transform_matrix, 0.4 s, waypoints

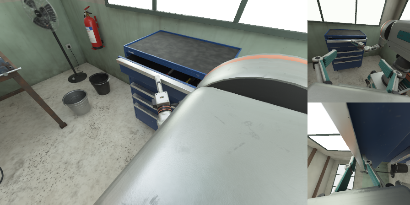R 445 -519 95, 70 -69 19, 0 -27 -96, 24. L 532 90 303, -28 -93 -24, -94 32 -11, 144. Camera 126 -65 495, 42 -55 -72, -79 -61 0
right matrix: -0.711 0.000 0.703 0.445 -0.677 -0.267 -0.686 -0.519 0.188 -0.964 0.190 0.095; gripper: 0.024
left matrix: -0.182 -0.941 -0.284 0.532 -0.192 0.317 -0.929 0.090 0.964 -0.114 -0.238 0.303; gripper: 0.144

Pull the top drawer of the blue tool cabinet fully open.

right matrix: -0.701 -0.004 0.713 0.446 -0.689 -0.258 -0.678 -0.341 0.187 -0.966 0.178 0.093; gripper: 0.000
left matrix: -0.181 -0.942 -0.283 0.532 -0.191 0.316 -0.929 0.091 0.965 -0.114 -0.238 0.303
